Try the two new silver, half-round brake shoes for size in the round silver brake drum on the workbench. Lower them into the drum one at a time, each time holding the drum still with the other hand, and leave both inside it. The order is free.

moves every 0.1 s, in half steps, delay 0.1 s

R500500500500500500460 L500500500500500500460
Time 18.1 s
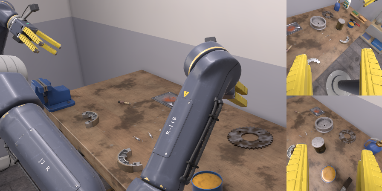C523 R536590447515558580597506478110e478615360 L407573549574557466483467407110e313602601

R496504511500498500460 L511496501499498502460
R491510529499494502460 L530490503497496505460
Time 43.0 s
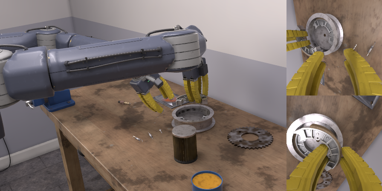C523 R539635551510599512561484578026e517561460 L507632534547586520435549442046e403570564

L526534478499510497500
L510522494501506498500
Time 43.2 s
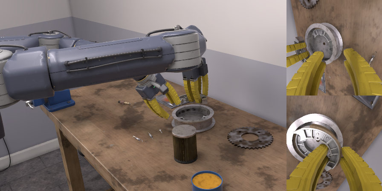C523 R539634551510599512561484578026e517561460 L511635530548586518433550445046e406573559

L503508499501502498500
L499500502
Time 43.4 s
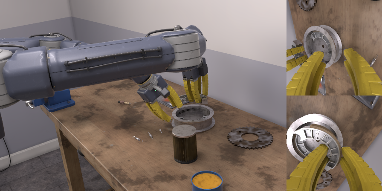C523 R539634551510599512561484578026e517561460 L512637529549585518432550447046e407575557

hold
hold
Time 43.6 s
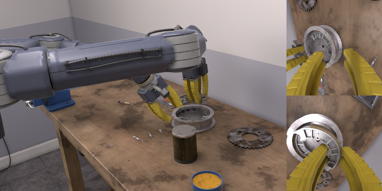C523 R539634551510599512561484578026e517561460 L512637529549585518432550446046e407575557

hold
L508510502
L514520503
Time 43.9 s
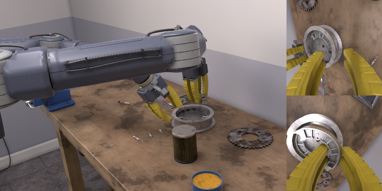C523 R539634551510599512561484578026e517562460 L512637529549585518432550446046e407575558

L521530503
L523532504
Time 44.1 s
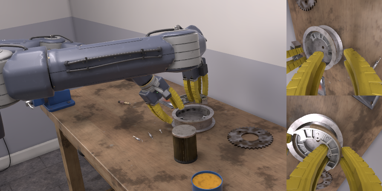C523 R539635551510599512561484578026e517562460 L514640530549585518432550446046e407577556

L523532504
L518530505
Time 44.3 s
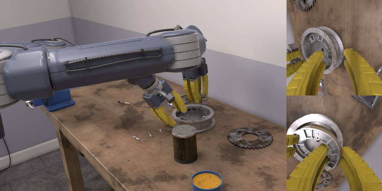C523 R539634551510599512561484577026e517561460 L516643530549585518432550446046e408579553

L512520502
L505512503
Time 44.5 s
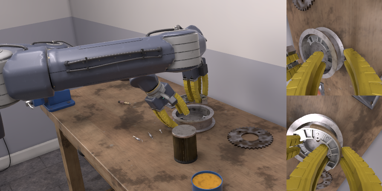C523 R539634551510599512561484578026e517561460 L518646531549585518432550446046e409581551

L502506501
L502502501
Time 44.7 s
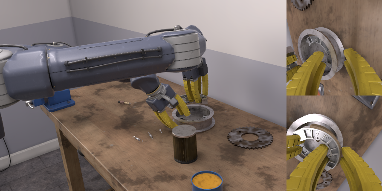C523 R539634551510599512561484578026e517561460 L519647531549585518432550446046e410582550

hold
L500498500500500500460
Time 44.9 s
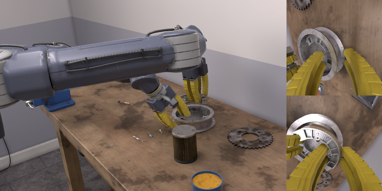C523 R539634551510599512561484578026e517561460 L519647531549585518432550446046e410582550

L500500500500500500460
L500500500500500500460
hold
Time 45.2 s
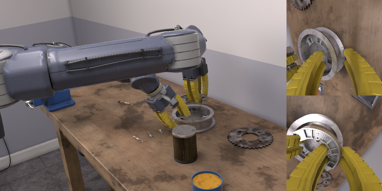C523 R539634551510599512561484578026e517562460 L519647531549585518432550446046e410582550

L500500500500500500460
L500500500500500500469
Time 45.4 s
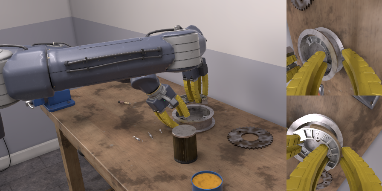C523 R539635551510599512561484578026e517562460 L519647531549585518432550446031e410582550

hold
hold
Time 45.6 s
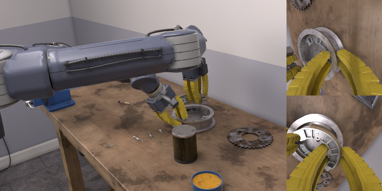C523 R539634551510599512561484578026e517562460 L519647531549585518432550446013e410582550

hold
hold
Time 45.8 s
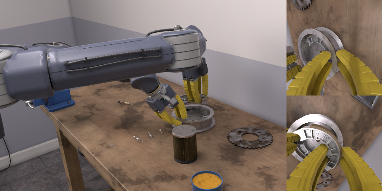C523 R539634551510599512561484578026e517562460 L519647531549585518432550446010e410582550

R501508498501496503500
R502518497501494503500
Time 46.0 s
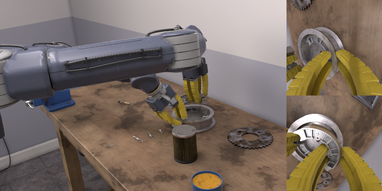C523 R539634551510599512561484578026e517562460 L519647531549585518432550446010e410582550

R502528497
R501530498
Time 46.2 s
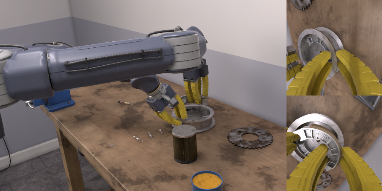C523 R539636550509599512560485579026e517563460 L519647531549585518432550446010e410582550

R500528500
R500522500
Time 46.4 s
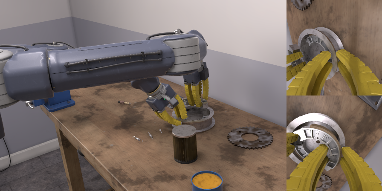C523 R539639550509599513559485579026e517564460 L519647531549585518432550446010e410582550

R501518503
R502514505
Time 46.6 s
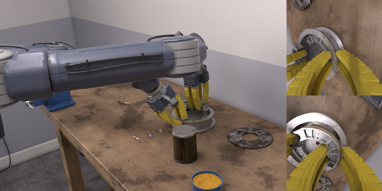C523 R539642550509599513559485579026e517566460 L519647531549585518432550446010e410582550

R501510507
R500508509
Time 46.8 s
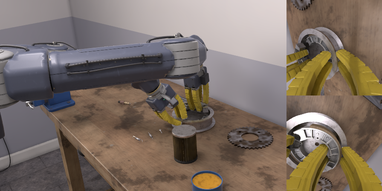C523 R539643551509599513559485579026e516567461 L519647531549585518432550446010e410582550

R502504508
R505504507500500500510
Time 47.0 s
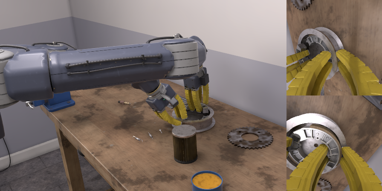C523 R539644552509599513559485579026e516567462 L519647531549585518432550446010e410582550

R506502506
R506504506500500500508
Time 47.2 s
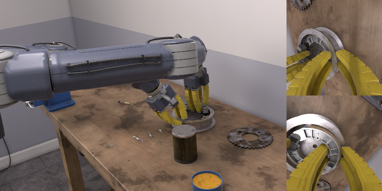C523 R539645552508599512559485579026e516568463 L519647531549585518432550446010e410582550

R507502508501500498500
R509502509505500496516
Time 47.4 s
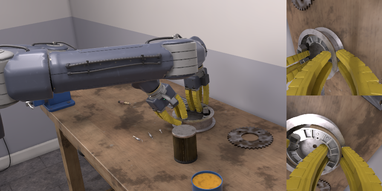C523 R540645553508599512559485579027e516568463 L519647531549585518432550447009e410582550

R505502507507500495500
R507502508507500495511
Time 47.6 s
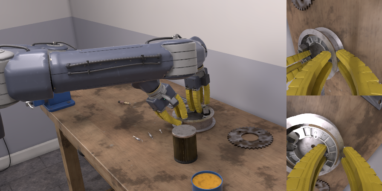C523 R540645553509599513559484579037e516568464 L519647531549585518432550447009e410582550

R510502510
R510504510
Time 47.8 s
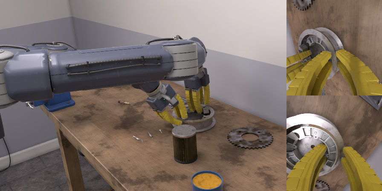C523 R540645554510598515559482579036e516568462 L519647531549585518432551447009e410582550

R505508507
R504510505
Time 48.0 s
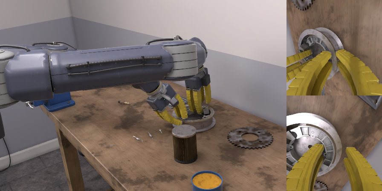C523 R541646555511598516559481579050e516569463 L519647531549585518432550447009e410582550

R503514504
R503514504
